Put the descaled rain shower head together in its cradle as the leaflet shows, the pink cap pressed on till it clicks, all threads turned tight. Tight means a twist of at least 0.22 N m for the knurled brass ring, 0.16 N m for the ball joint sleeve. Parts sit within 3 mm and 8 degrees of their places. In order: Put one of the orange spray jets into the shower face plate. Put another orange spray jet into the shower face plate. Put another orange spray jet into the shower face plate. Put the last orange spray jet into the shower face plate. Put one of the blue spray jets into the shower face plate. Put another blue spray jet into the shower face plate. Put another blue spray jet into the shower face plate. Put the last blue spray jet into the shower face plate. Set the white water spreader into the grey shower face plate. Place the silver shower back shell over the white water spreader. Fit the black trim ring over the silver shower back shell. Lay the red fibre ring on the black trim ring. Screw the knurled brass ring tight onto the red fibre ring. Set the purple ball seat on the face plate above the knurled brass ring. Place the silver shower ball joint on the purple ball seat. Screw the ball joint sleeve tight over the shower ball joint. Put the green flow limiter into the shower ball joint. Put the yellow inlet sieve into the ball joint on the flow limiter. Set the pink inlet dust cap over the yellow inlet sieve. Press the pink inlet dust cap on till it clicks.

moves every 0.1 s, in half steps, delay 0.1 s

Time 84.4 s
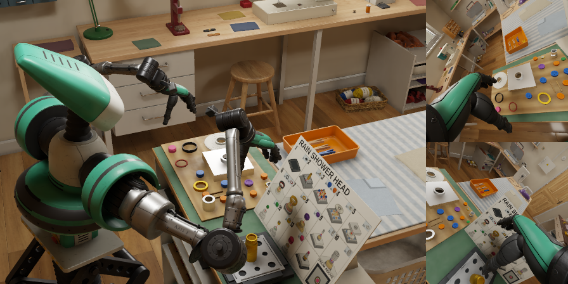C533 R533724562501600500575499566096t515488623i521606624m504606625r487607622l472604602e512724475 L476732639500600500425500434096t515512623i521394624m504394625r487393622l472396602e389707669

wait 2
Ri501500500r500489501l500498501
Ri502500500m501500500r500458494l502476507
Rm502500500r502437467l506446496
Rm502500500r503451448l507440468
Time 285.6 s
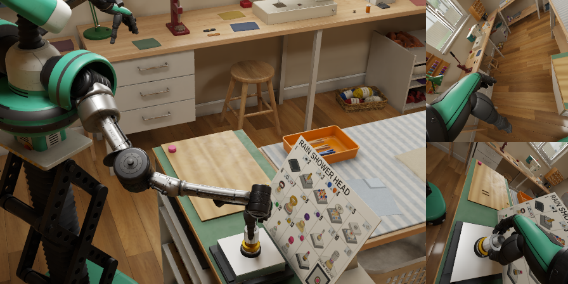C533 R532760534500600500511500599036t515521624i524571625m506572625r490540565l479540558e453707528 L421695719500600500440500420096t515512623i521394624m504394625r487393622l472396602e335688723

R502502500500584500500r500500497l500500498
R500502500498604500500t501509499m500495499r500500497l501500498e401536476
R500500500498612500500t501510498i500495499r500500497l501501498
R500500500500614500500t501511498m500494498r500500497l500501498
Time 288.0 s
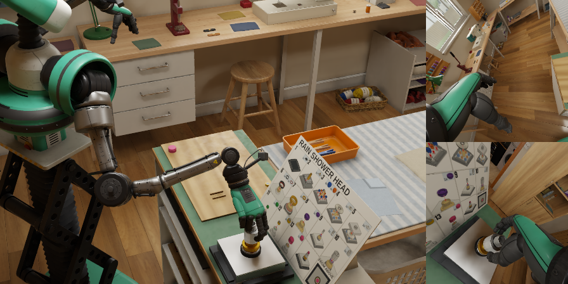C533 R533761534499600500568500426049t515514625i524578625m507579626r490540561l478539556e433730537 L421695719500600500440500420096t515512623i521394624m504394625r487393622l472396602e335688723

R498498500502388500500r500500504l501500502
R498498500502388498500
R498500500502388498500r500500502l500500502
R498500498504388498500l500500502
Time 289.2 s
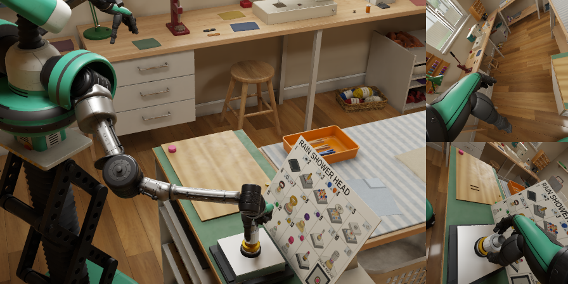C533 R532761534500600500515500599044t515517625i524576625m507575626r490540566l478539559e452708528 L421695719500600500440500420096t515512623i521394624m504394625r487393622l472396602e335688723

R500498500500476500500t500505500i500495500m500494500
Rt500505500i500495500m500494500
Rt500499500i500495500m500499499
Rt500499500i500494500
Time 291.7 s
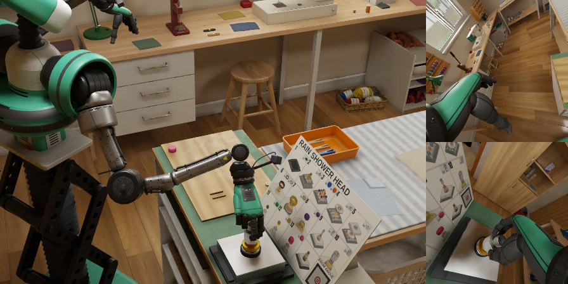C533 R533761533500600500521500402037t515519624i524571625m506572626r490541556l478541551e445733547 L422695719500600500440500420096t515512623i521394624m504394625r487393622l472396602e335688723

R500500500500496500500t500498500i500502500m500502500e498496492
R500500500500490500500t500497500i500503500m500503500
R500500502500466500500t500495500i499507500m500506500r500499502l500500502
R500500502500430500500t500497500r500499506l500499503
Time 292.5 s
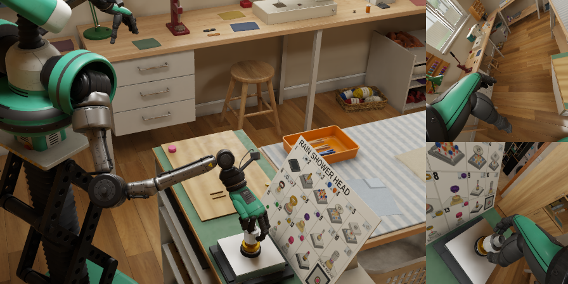C533 R532761534499600500580501440049t515514624i524579626m506579625r490540563l479539557e429729535 L421694719500600500440500420096t515512623i521394624m504394625r487393622l472396602e335688723

R498498500504388498500r500500502l500500502
R498498500504388498500r500500502
R500498498504388498500r500500502
R500498498502388498500
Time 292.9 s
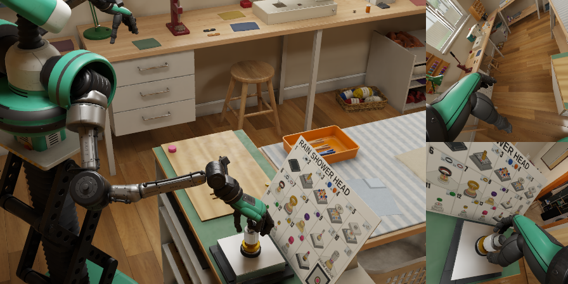C533 R532761534499600500599501513049t515514624i524579626m506579625r490540565l478539559e426720526 L421695719500600500440500420096t515512623i521394624m504394625r487393622l472396602e335688723

R500498498502386498500
R500498498502386498500
R500498498504388498500
R500498500502388500500
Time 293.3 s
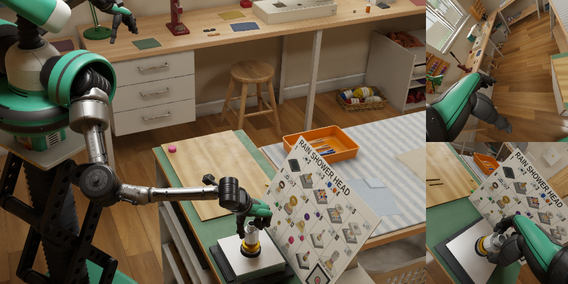C533 R532761534500600499561501579049t515514624i524579626m506579625r490540566l478539559e440713525 L421694719500600500440500420096t515512623i521394624m504394625r487393622l472396602e335688723

R500498500502404500500t500505500i500494500m500496500
R500496498500432500500
R498498498500464500500t500505500i500494500m501496500
R500498498500486500500t500504500i500494500m501496500
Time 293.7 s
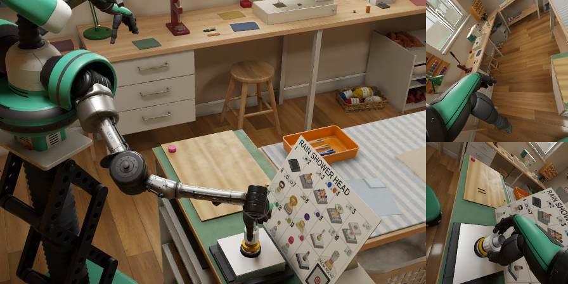C533 R532761534500600500507500600041t515518624i524573626m506576625r490540566l478539559e455707529 L422695719500600500440500420096t515512623i521394624m504394625r487393622l472396602e335688723

R500500498500496500500t500504500i500494500m500496500
R500500500t500499500i500499500m500496500
Rt500503499i499497499m500499500
R500500500498506500500t500508498i499495498m500498499r500501498l501500499
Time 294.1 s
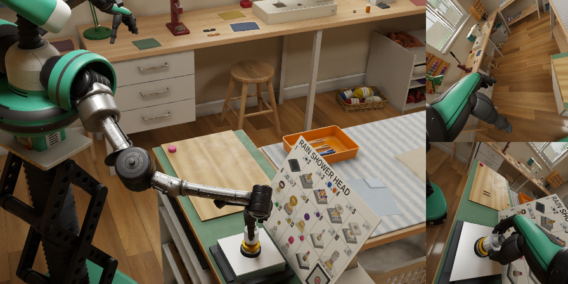C533 R532761534500600500503500600037t515519625i524570626m506572625r490540566l478539559e455706529 L421695719500600500440500420096t515512623i521394624m504394625r487393622l472396602e335688723

R500502500498528500500t501513498i499493499m500497499r500500497l501500497
R500502500500554500500m500496499r500500497
R500502500500584500500i499493499m500495499r500500497l501500497
R500502500500606500500r500500497e399542478
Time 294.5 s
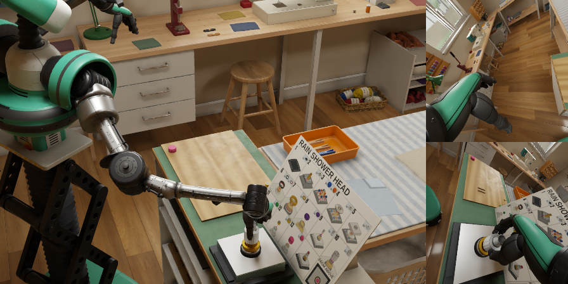C533 R532761534500600500528500596035t515522624i524570626m507573625r490540563l479539556e446711527 L421695719500600500440500420096t515512623i521394624m504394625r487393622l472396602e335688723

R502502500498616500500r500500497l500500498
R502502500498618500500r500500497l500500498
R502502502500618500500e426540510
R500502502500616498500r500501497l500501498e449554529
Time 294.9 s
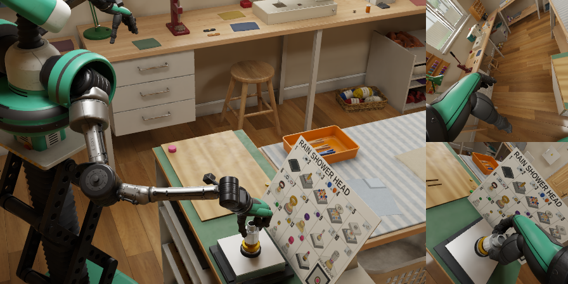C533 R532760534499600499588501548035t515521624i524570626m507572625r490540559l479539554e428718525 L421695719500600500440500420096t515512623i521394624m504394625r487393622l472396602e335688723

R502502500498618500500
R502502500498618500500
R502502500498618500500
R500502498498618500500t502511498r499501499l500501499
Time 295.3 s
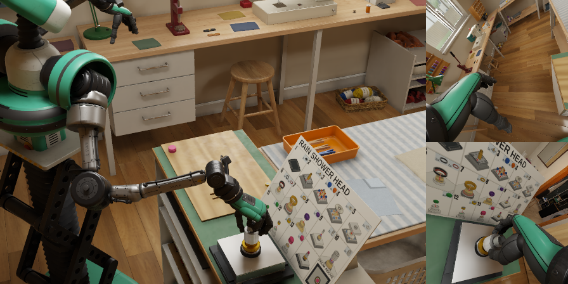C533 R532760534500600500595500470034t514522624i524570626m507572625r490541557l479540552e427728533 L421695719500600500440500420096t515512623i521394624m504394625r487393622l472396602e335688723

R500502498498618502500
R500500498498614502500
R500500498498600502500t502511498r500502499l500501500
R500500498498578502500t501508499i499495499m499496499r500501500
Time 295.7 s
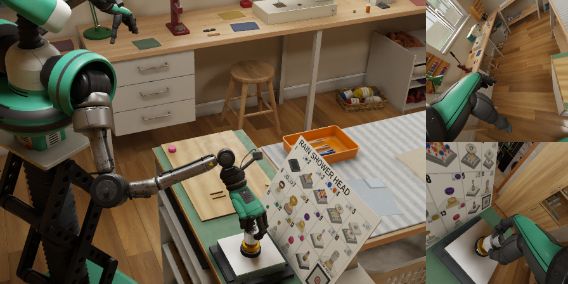C533 R533761534501600500546500411035t515521624i524570626m507572625r490542556l478541551e440733544 L421695719500600500440500420096t515512623i521394624m504394625r487393622l472396602e335688723

R498500500498546502500t500503500i500498500m500499500
R498500500500518502500t500499500i500501500m500501500r500499500l500499500
Rt500499500i500501500m500502500r500499500
Rt500498500i500502500m500502500e500496492
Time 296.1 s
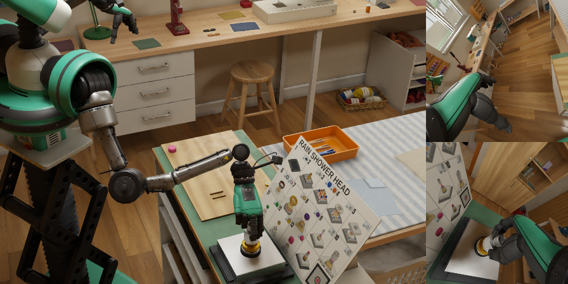C533 R533761534500600500519500402037t515520625i525571626m507573625r490542556l478541551e445734548 L422695719500600500440500420096t515512623i521394624m504394625r487393622l472396602e335688723

R500500500500492500500t500498500i500502500m500502500
R500500500500480500500t500495500i500507500m500505500r500500501l501500501
R500498500500446500500i499507500r500498503l501498503
R498500502502412500500r500499506l501499505
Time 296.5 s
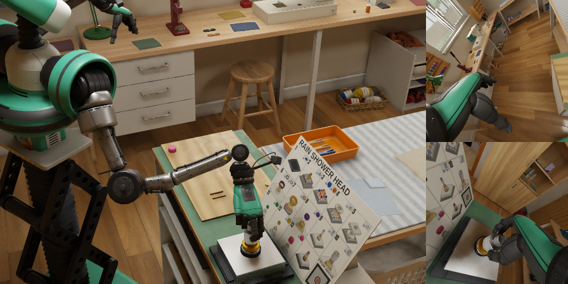C533 R533761534500600500528500404046t515516625i525576626m507578625r490541557l478541552e442733545 L421695719500600500440500420096t515512623i521394624m504394625r487393622l472396602e335688723

R498498500502392500500l500499503e421484444
R496498500502388500500r500500503l500500502
R498498500502386498500r500500502l500500502
R498498502502386498500r500500502
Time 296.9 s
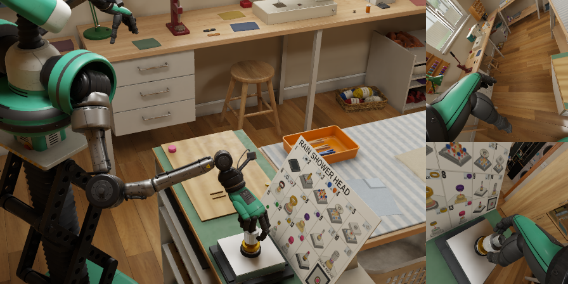C533 R532761534499600500585501447050t515515625i524579626m507579625r490540563l478539556e428729534 L421694719500600500440500420096t515512623i521394624m504394625r487393622l472396602e335688723

R498498500502386498500r500500502l501500502
R500498500504386498500r500500502
R500498498504386498500r500500502l500500502
R500498498504386498500l500500501
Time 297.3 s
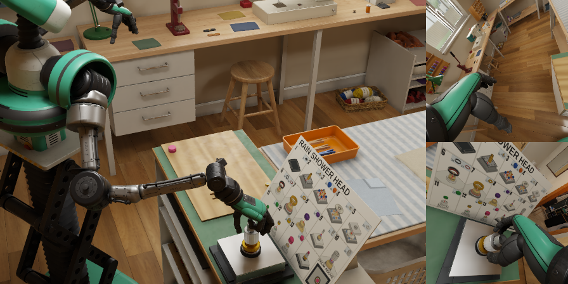C533 R532761534499600499597501523050t515514625i524579626m507579625r490540565l479539558e427720527 L421695719500600500440500420096t515512623i521394624m504394625r487393622l472396602e335688723

R500498498504386498500
R500498500504386498500
R502496500502386498500
R500498498502392498500t500503500i500496500m500497500
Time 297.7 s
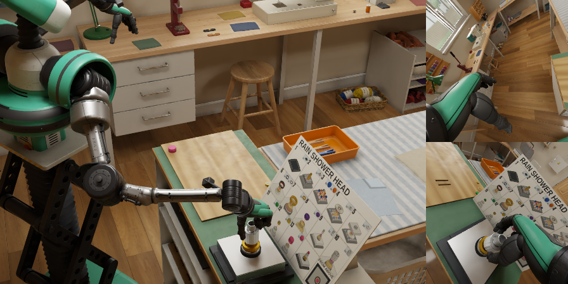C533 R532761534500600500553500585050t515514625i524579626m507579625r490540566l478539559e443713526 L421694719500600500440500420096t515512623i521394624m504394625r487393622l472396602e335688723

R500496498500418500500t500505500i500494500m500495500
R500498498500448500500t500505500i500494499m500495500
R500498498500474500500t500505500i500493499m500495500
Rt500505500i500494500m500495500
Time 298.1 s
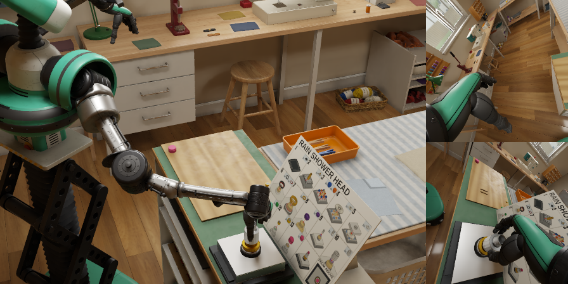C533 R532761534500600500504500600040t515519625i524573625m507574625r490540566l478539559e456707530 L422695719500600500440500420096t515512623i521394624m504394625r487393622l472396602e335688723

Rt500500499i499500500m500498500
Rt500504499i499499499m500498499r500500499
Rt501509498i499497499m500496498r500500497l501500498
R500500500498516500500t501511498i500495499m500495498
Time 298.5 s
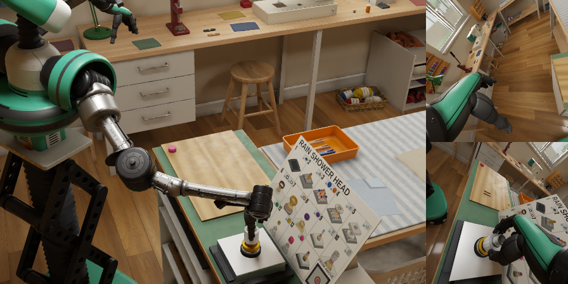C533 R532761534500600500503500600037t515521624i523572625m506573625r490540565l479539559e456706530 L421695719500600500440500420096t515512623i521394624m504394625r487393622l472396602e335688723

R500500502498542500500r500500497l501500497
R500502502500572500500i500495499m500494499r500500497
R500502500500596500500r500500497l500500498e405542476
R500502500500612500500m499495499r500500497l500500498
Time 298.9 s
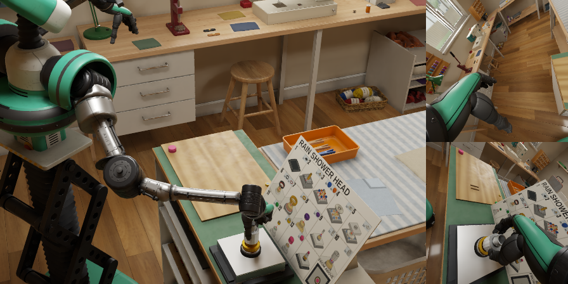C533 R532761534500600500545500589035t515521624i524571625m507572625r490540561l479539556e443713527 L421695719500600500440500420096t515512623i521394624m504394625r487393622l472396602e335688723

R500502500498618500500r500500497l500501498
R500502500498618500500
R500502502500618500500t501509499r500501498l500501498e438544519
R502502502500618500500l500501498e463558539
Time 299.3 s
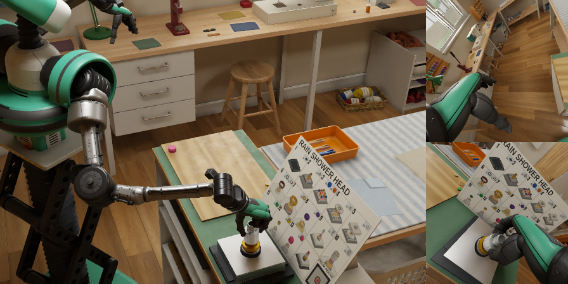C533 R532761534499600500596501530035t515522624i524571625m506573625r490540558l479541553e427720526 L421694719500600500440500420096t515512623i521394624m504394625r487393622l472396602e335688723

R502500502498620500500r500501498
R502500500498618500500i499495499r500501499l500501499
R502500498498618500500
R502500498498620502500r499501499
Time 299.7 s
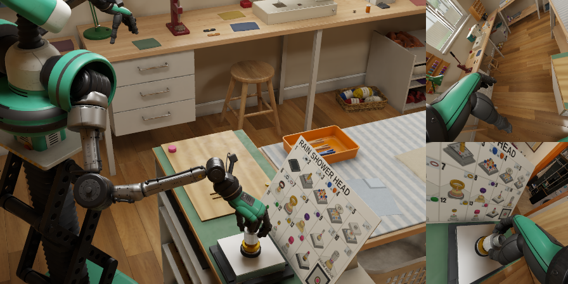C533 R532761534500600501587500451035t515521624i524571625m506572625r490541557l478542551e428730536 L421695719500600500440500420096t515512623i521394624m504394625r487393622l472396602e335688723

R502500498496620502500
R502500498496610502500
R500500498498592502500
R500498498498564502500t501505499i499498500m500498499r500501500
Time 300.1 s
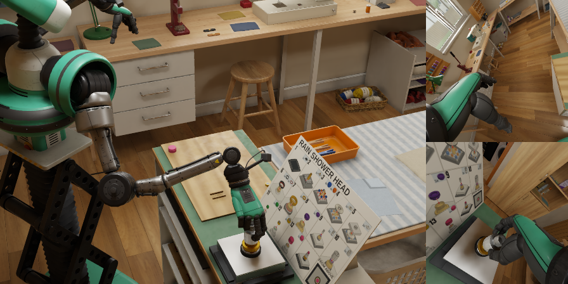C533 R533761534501600500531500405035t515521624i524571625m506572625r490542556l478542551e442734547 L421695719500600500440500420096t515512623i521394624m504394625r487393622l472396602e335688723

Rt500501500i500501500m500501500r501500500
Rt500499500r500499500
R498500500500500502500t500499500i500502500m500502500r500499500
R498500500500498502500t500498500i500502500m500502500
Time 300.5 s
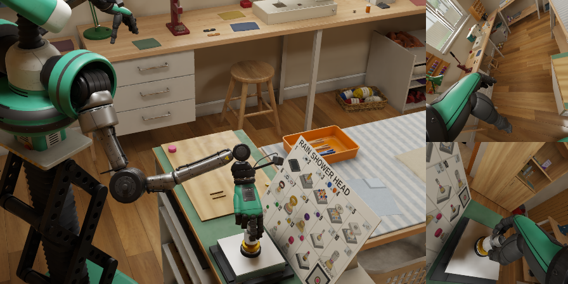C533 R533761533500600500517500402039t515519624i524572625m506573625r490541556l478542551e446734549 L421694719500600500440500420096t515512623i521394624m504394625r487393622l472396602e335688723

R500500500500490500500t500498500i500503500m500503500r500501500
R500500500500464500500t500496500i500505500m500505500r500499502l501498502e471498475
R500502502502426500500r500499506l500499502
R498500502502398500500i500503500r500499505l500498505e423488442
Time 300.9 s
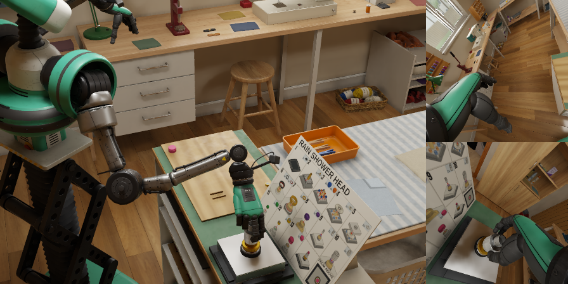C533 R533761534500600500541500409047t515516624i524577625m506579625r490540559l478540553e440734545 L422695719500600500440500420096t515512623i521394624m504394625r487393622l472396602e335688723

R496498500502386500500
R496498500502384500500m501500500r500500502
R498498500502384498500r500500502l501500502
R498498500504384498500r500500502
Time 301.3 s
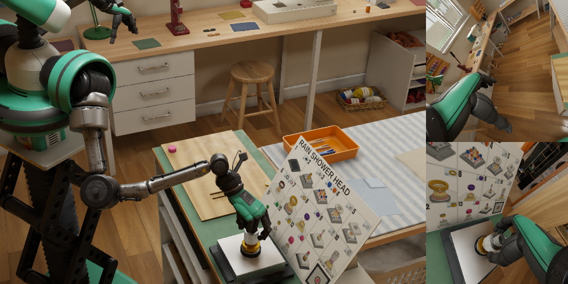C533 R532761534499600499594501465049t515515624i524578625m506579625r490540563l478539557e427729534 L421694719500600500440500420096t515512623i521394624m504394625r487393622l472396602e335688723

R498498500504384498500r500500502l500500502
R500498498504384498500r500500502l500500502
R500498498504384498500r500500502
R500498498502384498500
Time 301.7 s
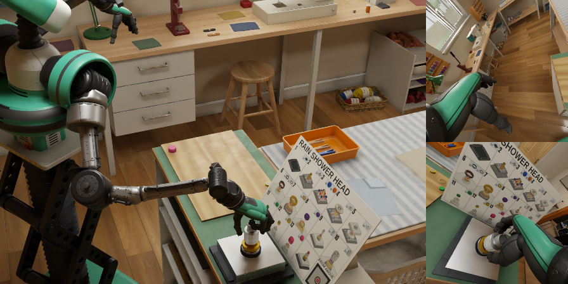C533 R532761534499600499590501543049t515515624i524578625m507579625r490540566l478539559e429720526 L421694719500600500440500420096t515512623i521394624m504394625r487393622l472396602e335688723

R500498500502382498500
R500498500502382498500
R500498500504384500500
R500498498502402500500t500505500i500495500m500495500
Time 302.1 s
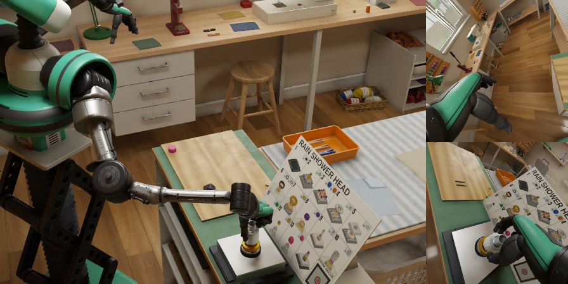C533 R532762534500600500532500595049t515515624i524578625m507579625r490540566l479539560e447711527 L421694719500600500440500420096t515512623i521394624m504394625r487393622l472396602e335688723

R502496498500432500500
R500498498500462500500t500505500i499495500m500495500
R498498498500484500500t500505500i499496500m500495500
Ri500496500m500495500
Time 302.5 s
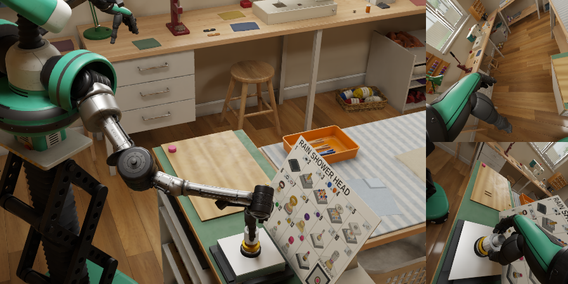C533 R532761534500600500498500600038t515520625i523572625m507573625r490540566l479539560e457706531 L421695719500600500440500420096t515512623i521394624m504394625r487393622l472396602e335688723

Rt500499500i500496500m499500500
Rt501504499i500499500m500498499
R500500500500504500500t501509498i499498499m500496498r500500497l500500498
R500502500500526500500t501510498l501500497
R500502502500552500500t500507499r500500497
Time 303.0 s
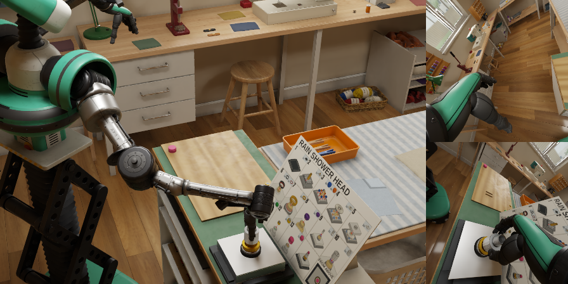C533 R532761534500600500501500600036t515521624i523571625m506572625r490540564l478539558e455707530 L421695719500600500440500420096t515512623i521394624m504394625r487393622l472396602e335688723

R500502502498582500500i500498500r500500497l501501497
R500502502498600502500t501507499i500497500r500500497e401544476
R500500502500610500500t501508499m500495500r500500497l500500498
R502500500500612500500t502509498i500496499m500495499r500500497l500500498
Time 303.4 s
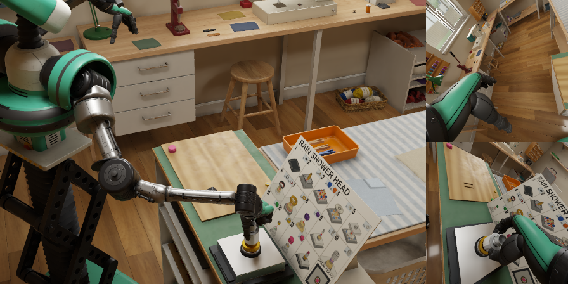C533 R532761534499600499555501584036t514521624i524571625m507573625r490540561l479540555e438715526 L421695719500600500440500420096t515512623i521394624m504394625r487393622l472396602e335688723

R502500500500614500500l500500498
R502502502498614500500r500501498l500501498
R500500502498612498500t501509499l500501498
R502500500500608498500e483538528
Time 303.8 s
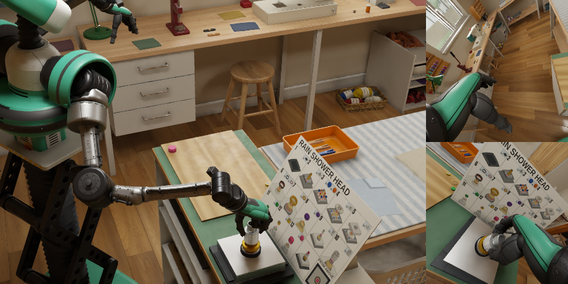C533 R532761534499600499598501521035t515521624i524571625m507572625r490541558l479541552e425720526 L421694719500600500440500420096t515512623i521394624m504394625r487393622l472396602e335688723

R502500500500588500500r499501499l500501499
R502498498498562500500
R500498498498532500500
Rt504509499m499494499r500501499
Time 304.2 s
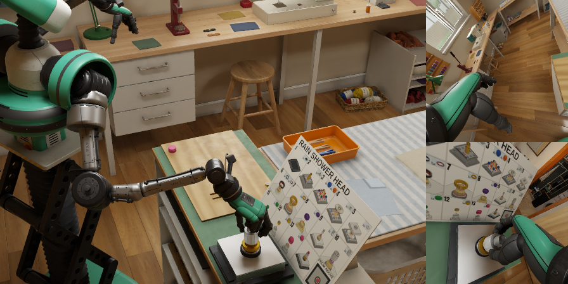C533 R532761534500600500595500468035t513521624i524571625m507573625r490542557l478542551e426726531 L421695719500600500440500420096t515512623i521394624m504394625r487393622l472396602e335688723

hold
Rt506509499i498497500r500501499
R500500500
Rt506516496i498493498m500492497
R500502500500502500500t506525493i498488497m500488496
